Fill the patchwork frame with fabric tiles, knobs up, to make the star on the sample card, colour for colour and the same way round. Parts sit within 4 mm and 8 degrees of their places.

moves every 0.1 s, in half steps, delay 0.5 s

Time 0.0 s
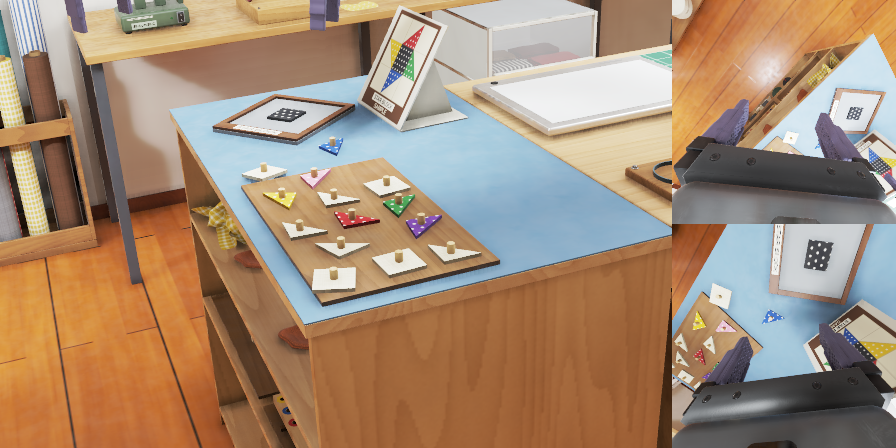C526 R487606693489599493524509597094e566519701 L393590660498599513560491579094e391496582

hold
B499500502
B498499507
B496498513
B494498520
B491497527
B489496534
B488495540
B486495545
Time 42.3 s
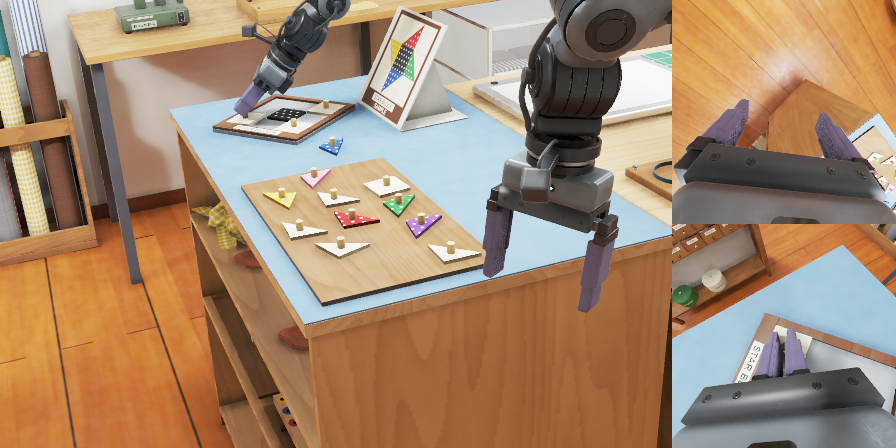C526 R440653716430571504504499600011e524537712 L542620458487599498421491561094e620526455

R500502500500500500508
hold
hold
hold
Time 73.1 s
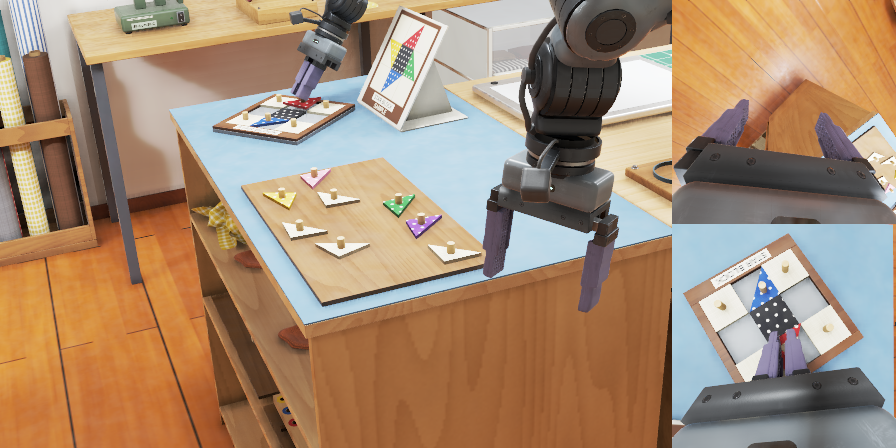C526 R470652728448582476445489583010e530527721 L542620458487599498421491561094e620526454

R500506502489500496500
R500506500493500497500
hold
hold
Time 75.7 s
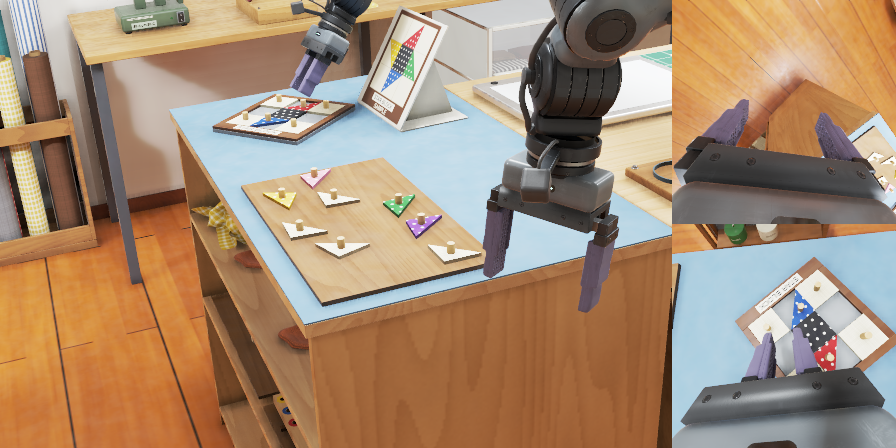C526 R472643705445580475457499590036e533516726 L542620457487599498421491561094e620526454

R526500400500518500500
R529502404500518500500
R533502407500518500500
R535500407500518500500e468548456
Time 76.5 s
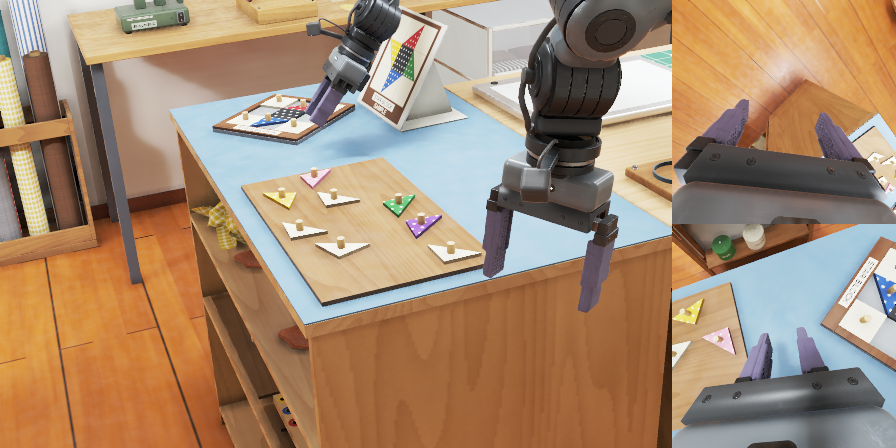C526 R481643661441580490484500599036e524528717 L542620458487599498421491561094e620526455

R553502413500518500500
R555500415500518500500
R556500417500518500500
R556500418500518500500
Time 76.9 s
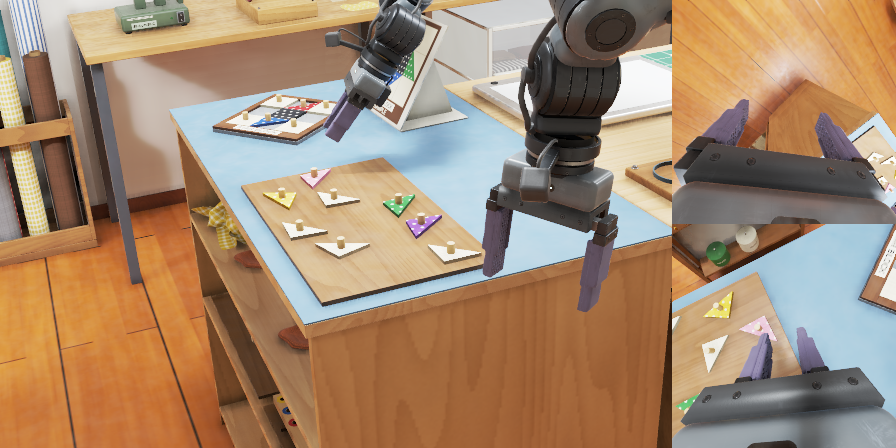C526 R490643641440580498498500600036e517540704 L542619457487599498421491561094e620526455

R556502418500518500500
R554502425502516500500
R547500435502514500500
R536500449500512500500
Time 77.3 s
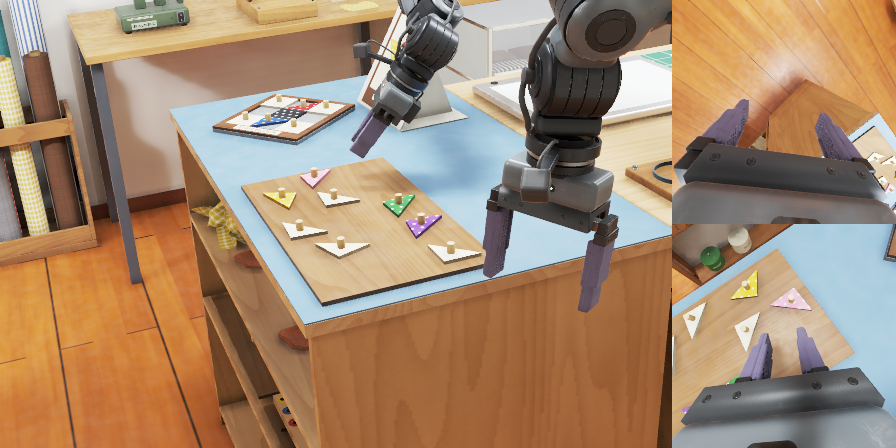C526 R502644622440580507511500599036e513553685 L542620457487599498421491561094e620526455

R525500464500508500500
R513500483
hold
R500500500
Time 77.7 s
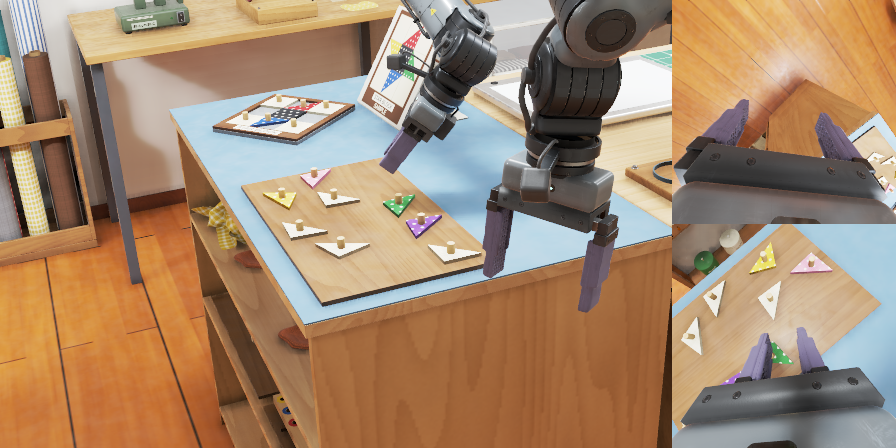C526 R514644604442580515524500597036e514562665 L542619457487599498421491561094e620526455

hold
R498502498
R492510502
R485522505
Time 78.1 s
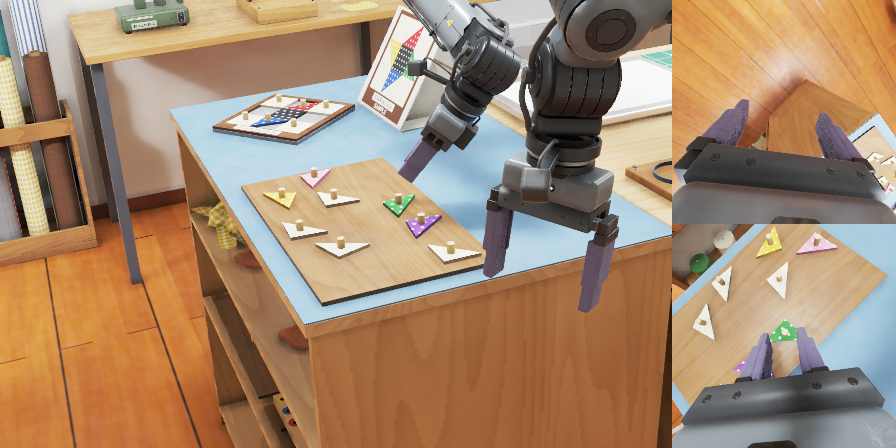C526 R518644598443580518529500596036e516564660 L542619457487599498421491561094e620526455

R481530508
R479534508
R480530504
R484524503
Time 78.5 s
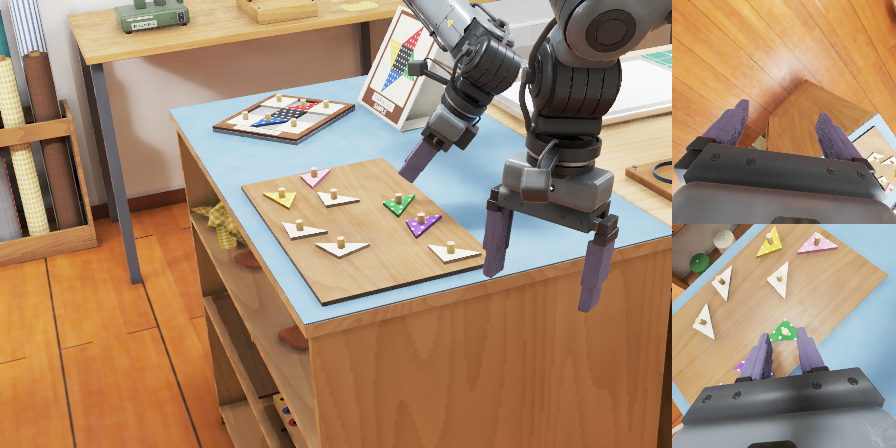C526 R518644598443580517529500596036e516565660 L542619457487599498421491561094e620526455

R490516502
R492510502
hold
R500502500
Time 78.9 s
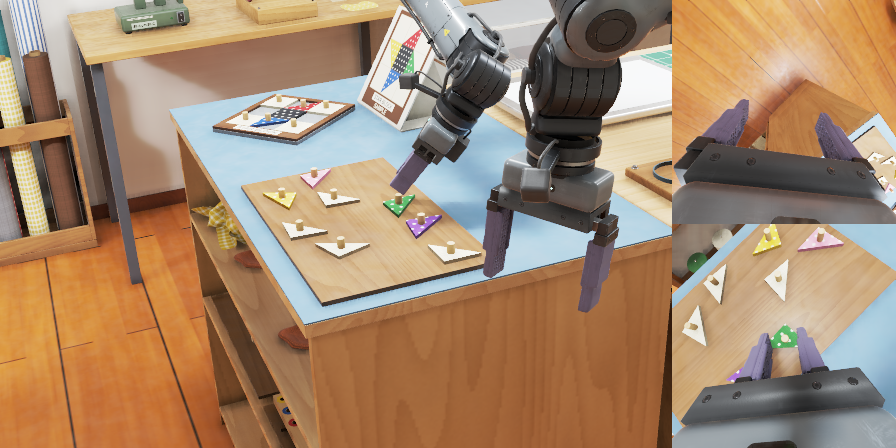C526 R514651599443580518529500596036e521568663 L542620458487599498421491561094e620526455

R500500500500500500464
R500500500
hold
hold
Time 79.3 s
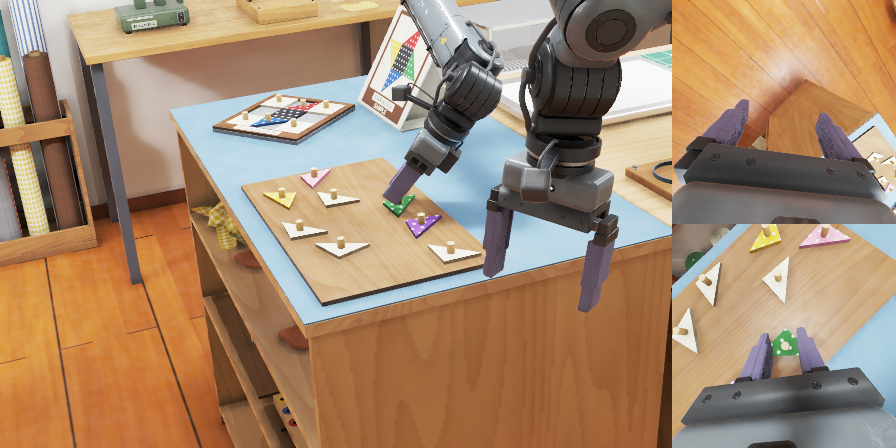C526 R512654600443580518529500596036e523569664 L542620458487599498421491561094e620526455

hold
hold
hold
hold
hold
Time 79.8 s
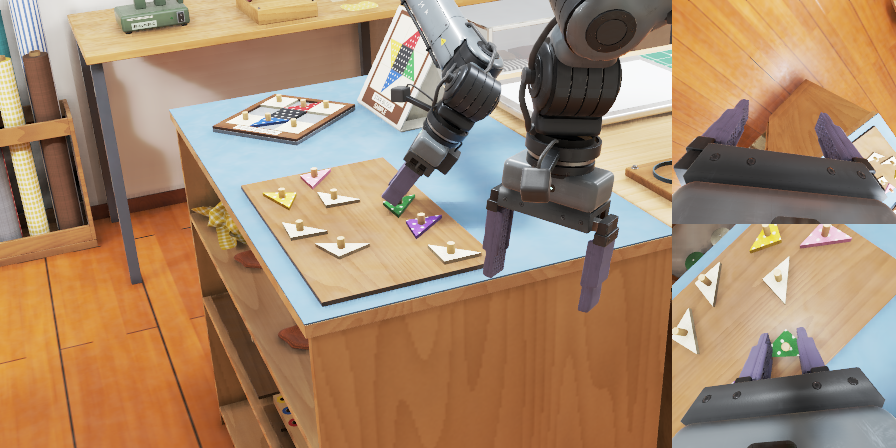C526 R512654600443580518529500596027e523569664 L542620458487599498421491561094e620526455

hold
R500488500
R499474504
R490460522500498500500
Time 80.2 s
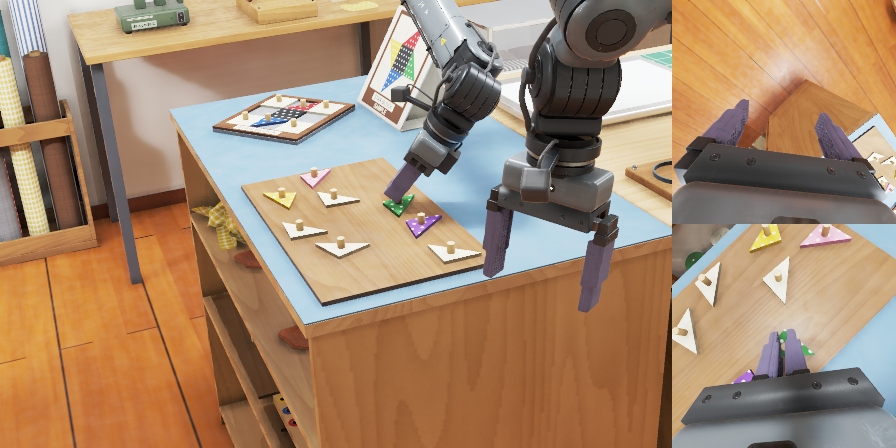C526 R512654600443580518529500596010e523569664 L542620458487599498421491561094e620526455

R481454547500494498500
R472462571500490498500
R467478587502486498500
R464490591502484498500e502456598
R463494594500486498500e522458602
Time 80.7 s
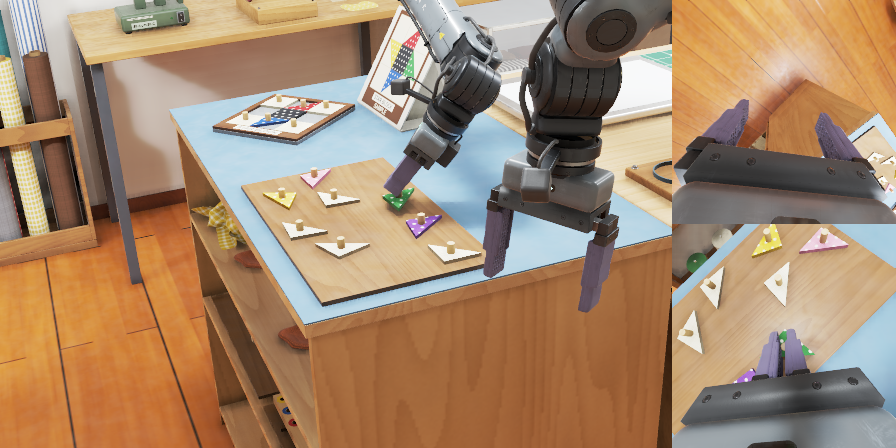C526 R511649601443580517528500596010e519565666 L542619457487599498421491561094e620526455

R465498595500486498500e535454605
R463500594500484498500e540446600
R463502594500484498500
R463500594499486496500
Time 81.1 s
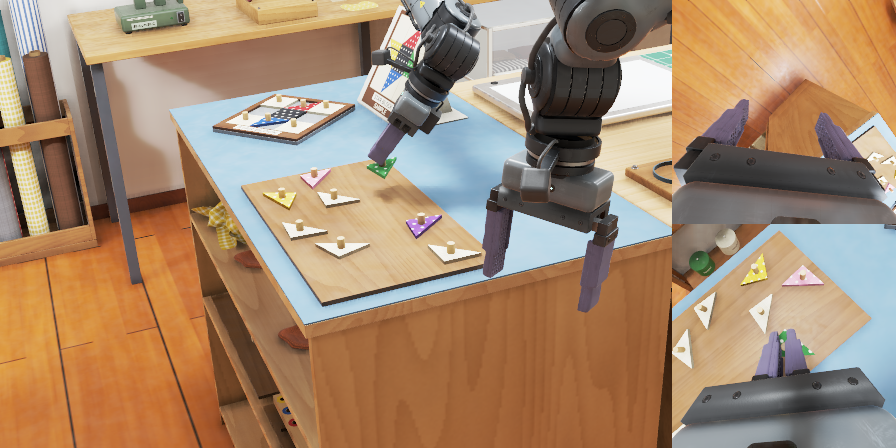C526 R504643619443581512518499598010e516555686 L542620458487599498421491561094e620526455

R465500593499486496500
R465500595499484496500
R465500593499484496500
R463500594500486498500
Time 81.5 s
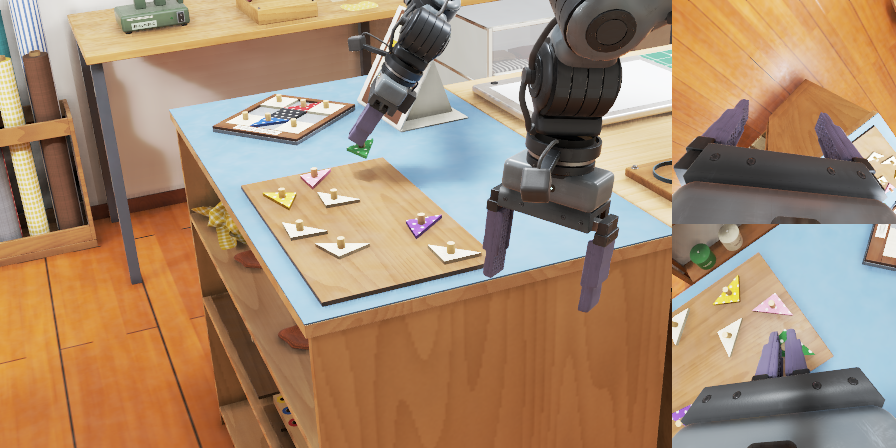C526 R496643641443582505507499600010e524543708 L542619458487599498421491561094e620526455

R465500593500486498500
R465500593499486496500
R465500595499486496500
R465500595500484498500
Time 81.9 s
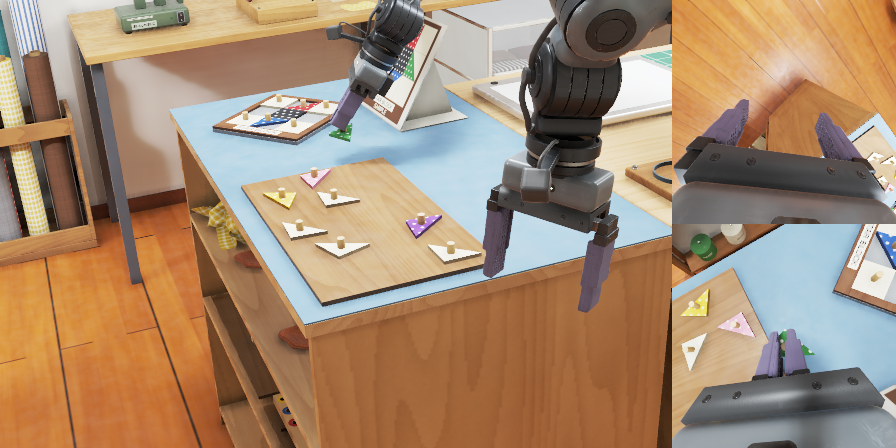C526 R488643662445584498495499600010e530529720 L542620458487599498421491561094e620526455

R465502593500484498500
R464504591499486496500
R467506585499488496500
R473512573500488498500
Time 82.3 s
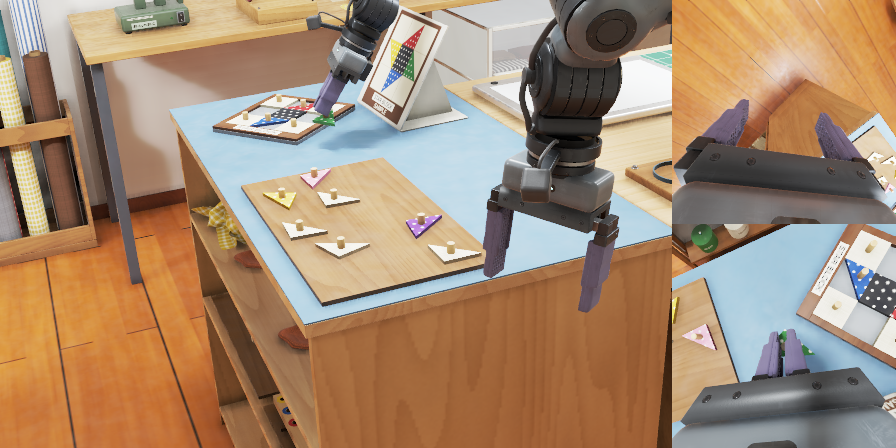C526 R481643683448585492485500599010e534519726 L542620458487599498421491561094e620526455

R481520553502492498500
R488522531502496498500
R495514513500498500500
hold
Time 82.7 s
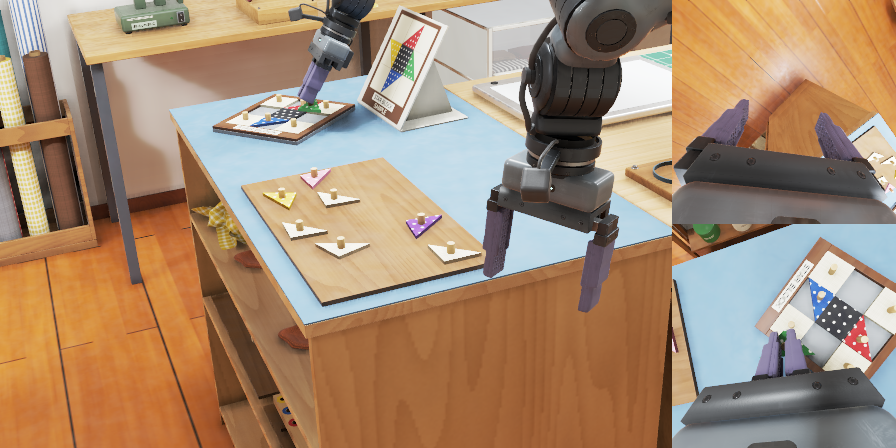C526 R473644703451586486474501596010e535515727 L542620458487599498421491561094e620526455

hold
hold
R498508498
R498516500502500500500
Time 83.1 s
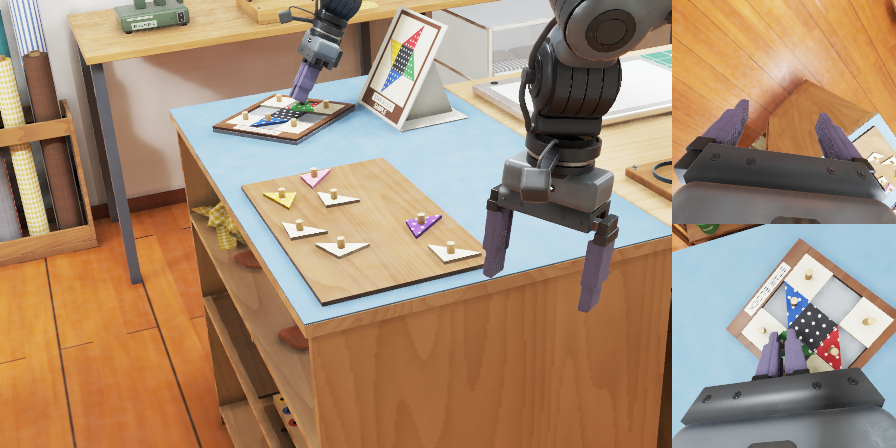C526 R470648711453587484469501595010e534518726 L542619457487599498421491561094e620526455

R500518500
R500516500
R500512500
R500510500
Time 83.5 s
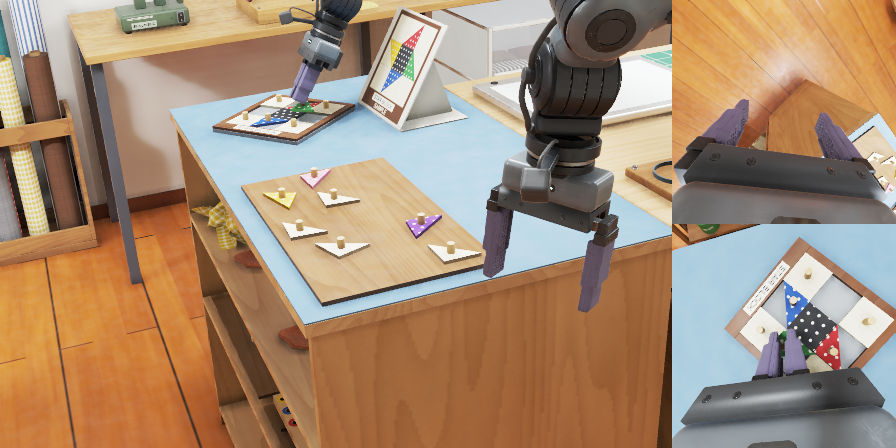C526 R470649711453586484469501595010e534519726 L542620458487599498421491561094e620526455

R498508500
R498506498500500502500
R500506498498500509500
R502506502497500513500e497514495
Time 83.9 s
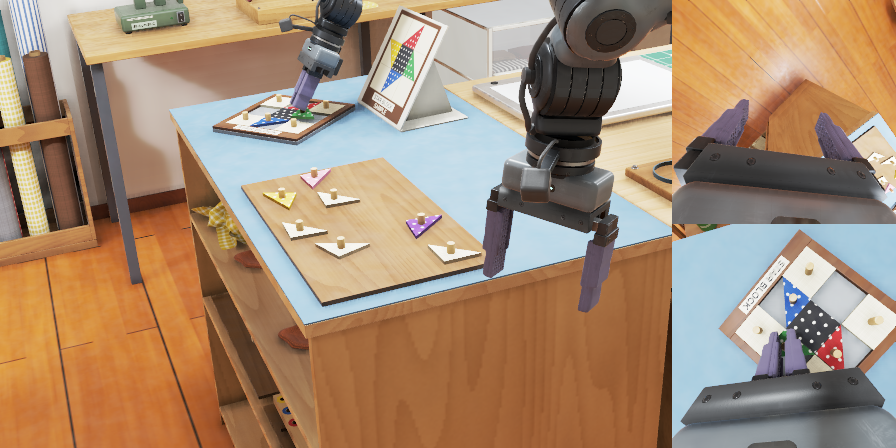C526 R470652711453587484469501595010e533522724 L542620457487599498421491561094e620526455

R502506500497500515500
R500504500497500513500
R500504500498500509500
R500502500
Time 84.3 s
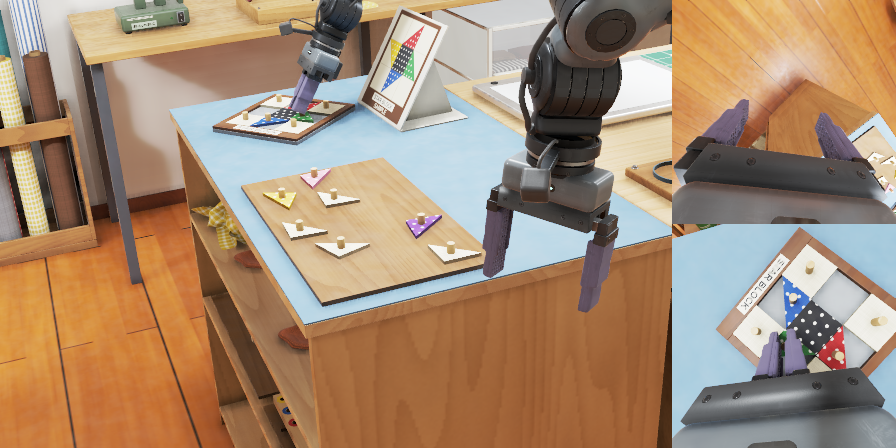C526 R470654711450585484469500595010e533524724 L542620458487599498421491561094e620526455

hold
hold
R500502500500500500510
R500502500500500500508
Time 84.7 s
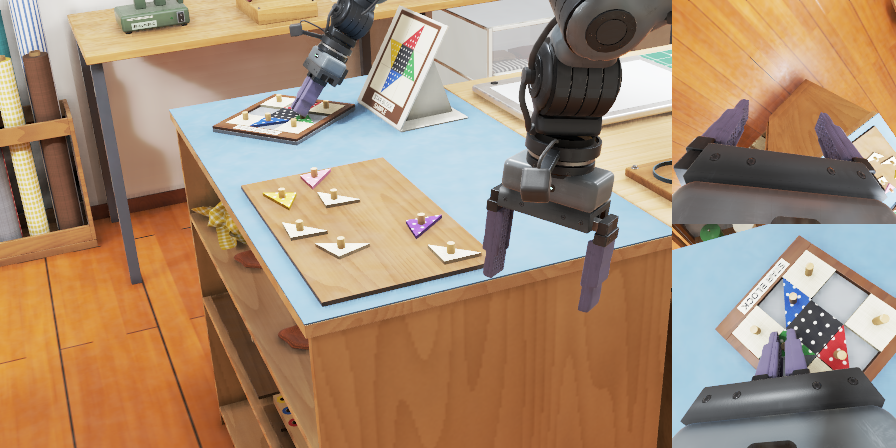C526 R470654711443580482469500595010e533527723 L542620458487599498421491561094e620526455

hold
hold
hold
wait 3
R500486500
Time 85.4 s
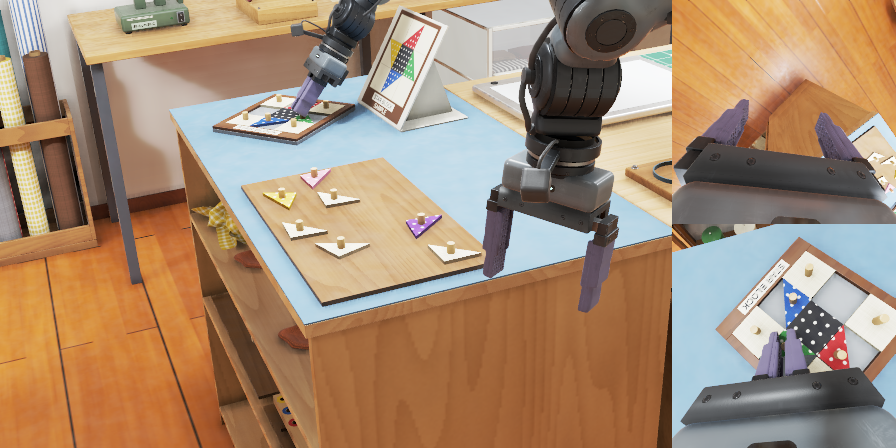C526 R470654711442580482470500595017e533527723 L542620458487599498421491561094e620526455

R499470496
R499458476500502500500
R499456449498504502518
R500466422499506504500
R502480405499508504500
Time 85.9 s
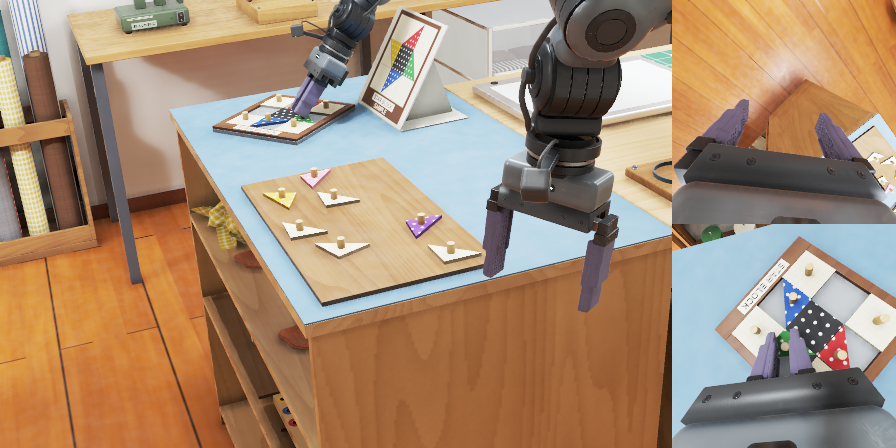C526 R470654711443580482470500595018e533526723 L542619457487599498421491561094e620526455

R501490400499510504500
R501496400499510504500
R501500398497508505500
R501500398497508507500
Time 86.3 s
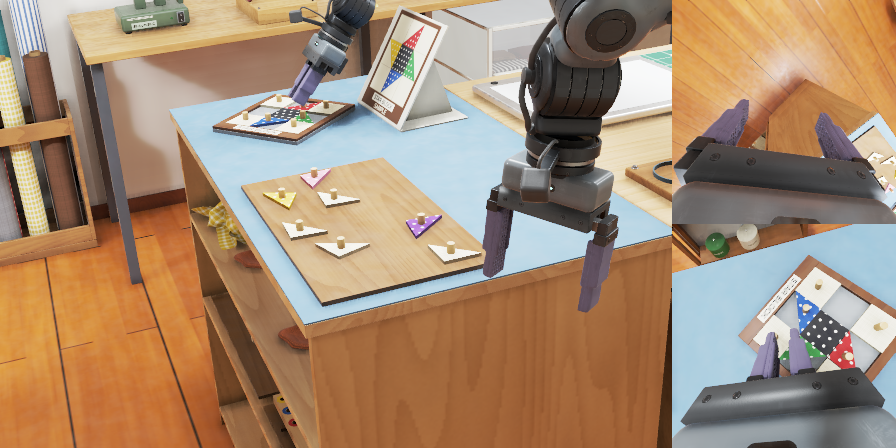C526 R470645701441579484472499596018e534519726 L542620458487599498421491561094e620526455

R503500399499510506500
R503500399499510504500e474546463
R501500400499508504500e470548457
R499500400499508506500
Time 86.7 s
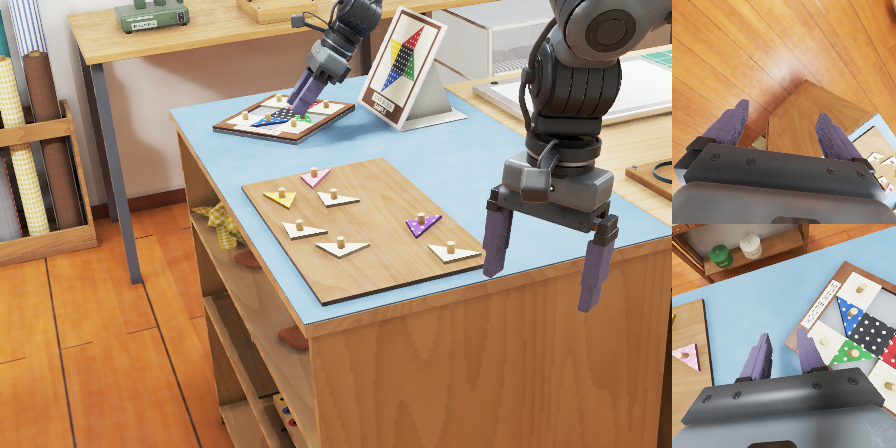C526 R470643678437576487479500598036e532524723 L542620458487599498421491561094e620526455

R503502399499508506500
R503500397499510504500
R501500400499510504500
R502500402499508506500
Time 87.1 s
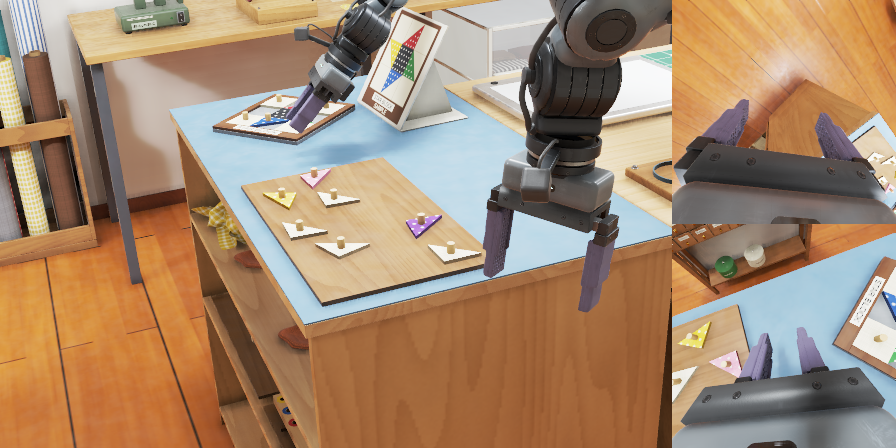C526 R470643656433574491486500599036e526535715 L542620458487599498421491561094e620526455

R501500410499508506500
R501500420501508504500
R501500438500506502500
R501500457500504502500
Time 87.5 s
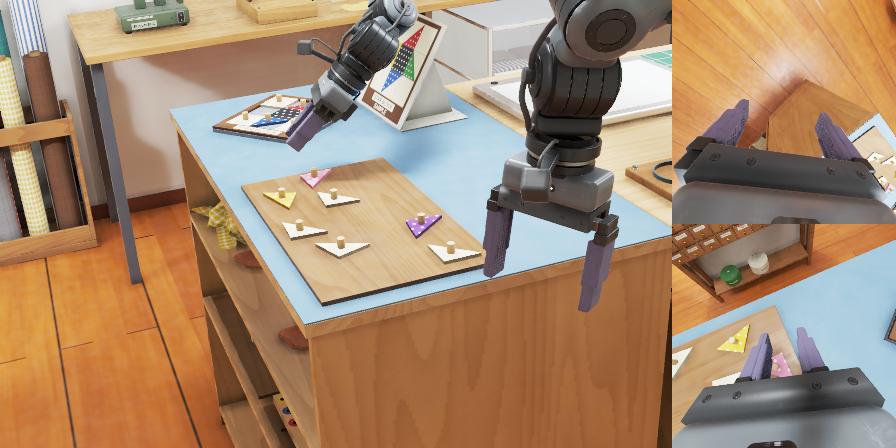C526 R470643633430571495493500600036e522547702 L542619457487599498421491561094e620526455

R500500480
hold
hold
hold
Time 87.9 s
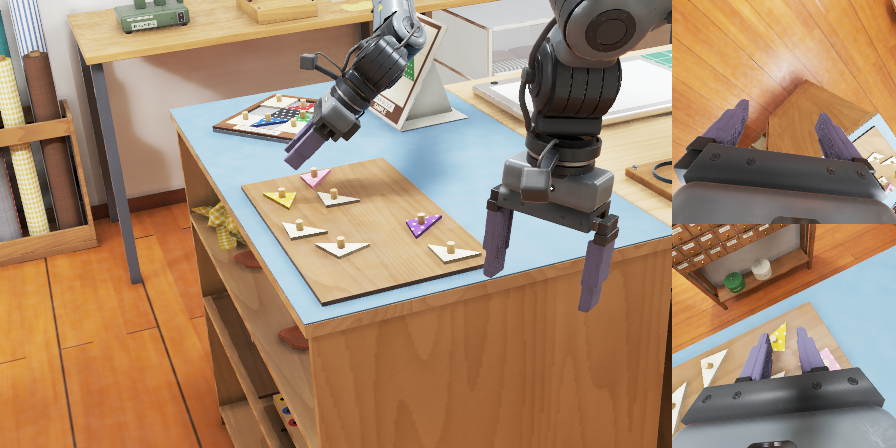C526 R471643615427569499499500600036e518556688 L542619457487599498421491561094e620526455

R494510499
R485522499
R480532500
R478534501
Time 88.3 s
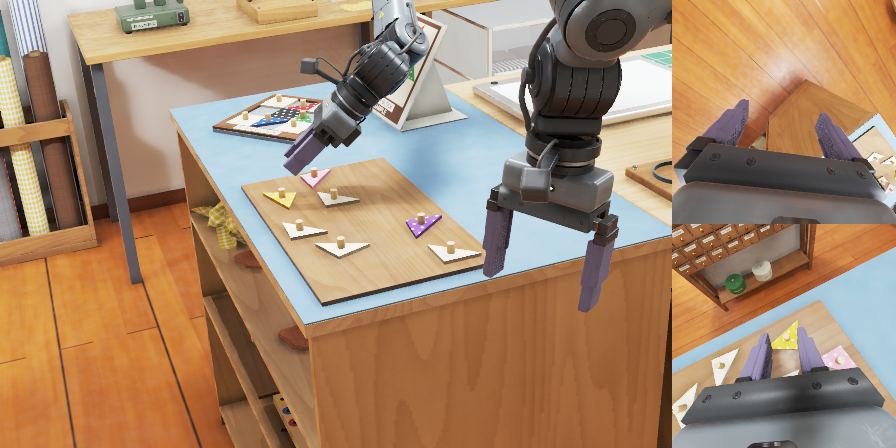C526 R470643613427568500500500600036e518558685 L542620458487599498421491561094e620526455

R480530500
R484524499
R490518500
R494510501
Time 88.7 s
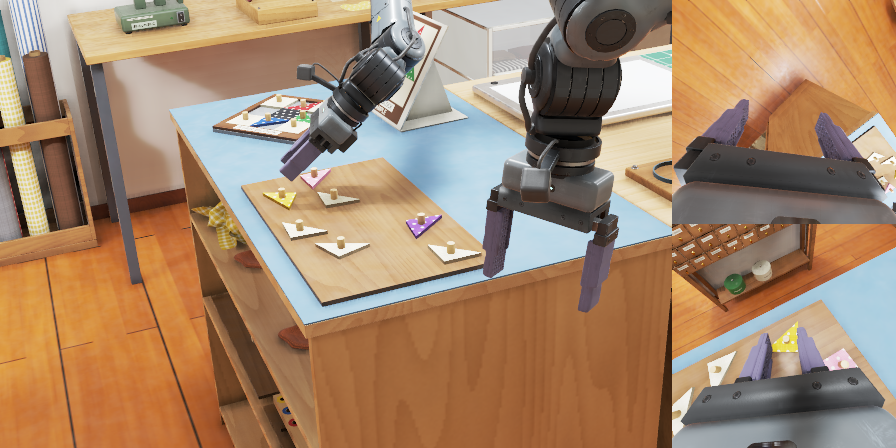C526 R468648613427568500500500600036e519559684 L542620458487599498421491561094e620526455

R498504500
hold
hold
R500500500500500500464
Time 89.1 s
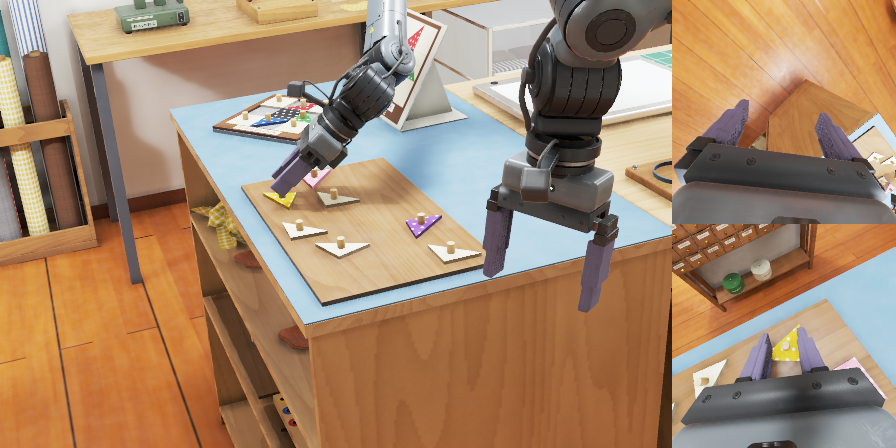C526 R464653613427568500500500600036e520562681 L542619457487599498421491561094e620526455

hold
hold
hold
hold
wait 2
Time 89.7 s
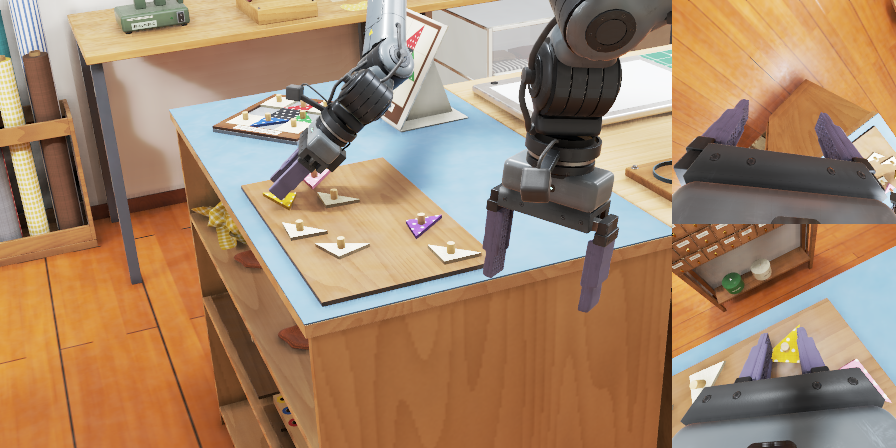C526 R464654613427568500500500600036e520562681 L542620458487599498421491561094e620526455

hold
R500488500
R498474502
R495460524498502502500
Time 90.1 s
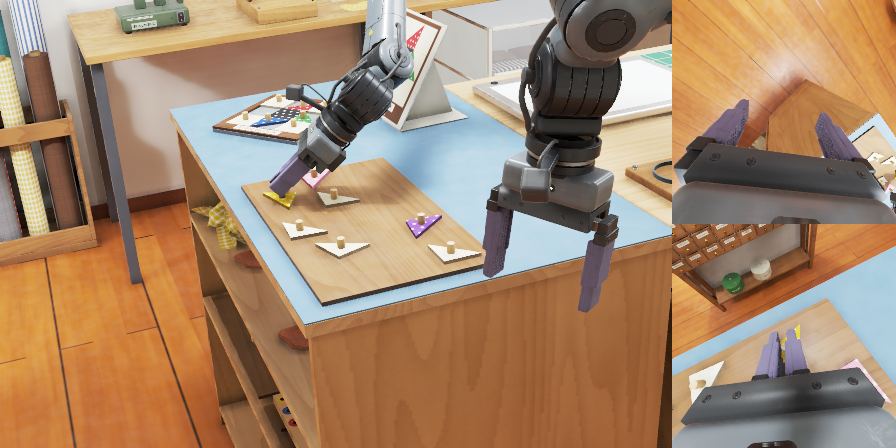C526 R464654613427568500500500600010e520562681 L542620458487599498421491561094e620526455

R494454548498504502500
R493462575500506502500
R491476590500508502500
R488488599498510502500
R489494601499510504500
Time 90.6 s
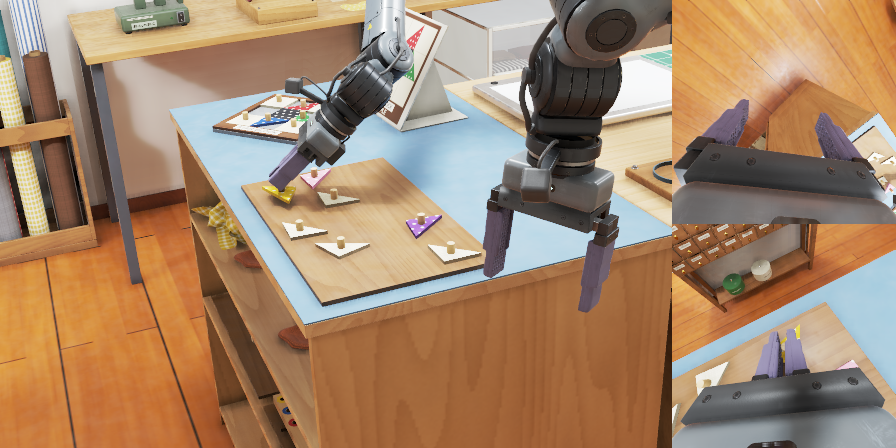C526 R463649615427568500500500600010e519559685 L542619457487599498421491561094e620526454

R491498600499510504500
R491500600498510502500
R489500601500510502500
R487500601500510502500
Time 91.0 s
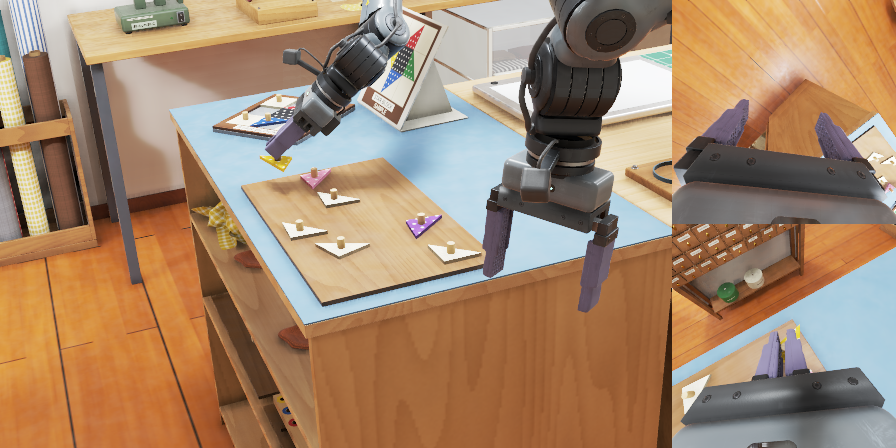C526 R461642634426567504506501600010e521551698 L542620458487599498421491561094e620526454

R489500601498510502500e513466534
R491500600498510502500e511466530
R488500599498510502500
R490500598498510502500
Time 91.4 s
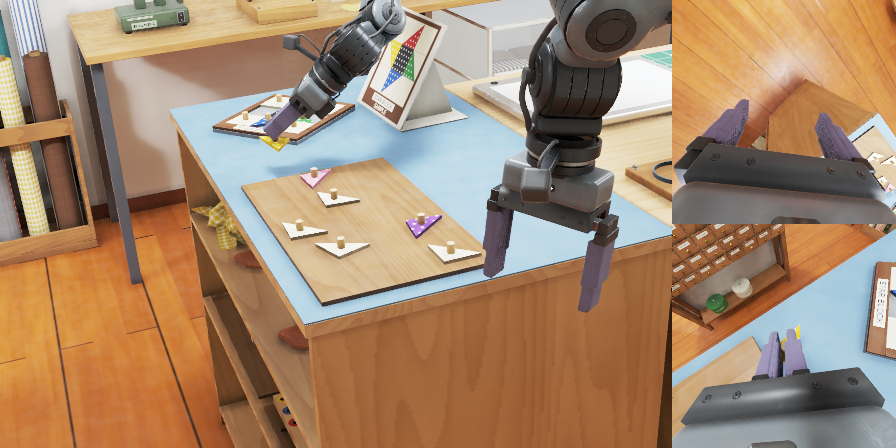C526 R459642656425565509514502599010e525544708 L542620458487599498421491561094e620526454

R491500600498510502500
R491500600498508502500
R489498601500508502500
R491500600500510502500
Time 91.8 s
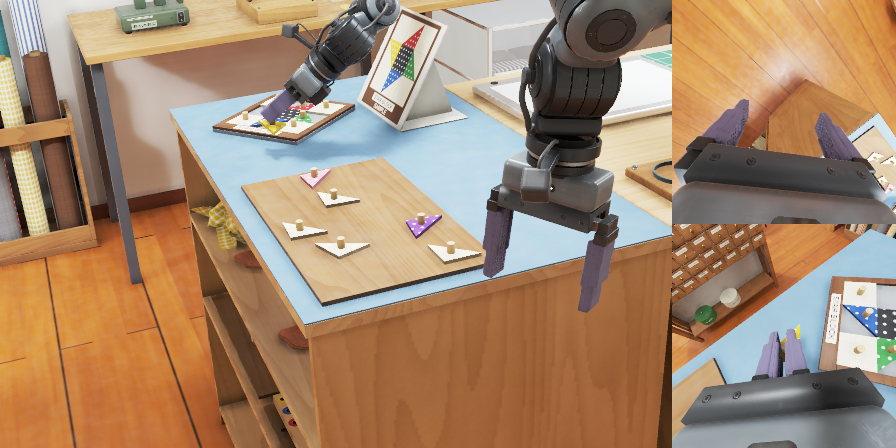C526 R457642678424564514521503598010e528537715 L542620458487599498421491561094e620526455

R491502600499510504500
R490502598499510504500
R491506590498508502500
R492512577498508500500
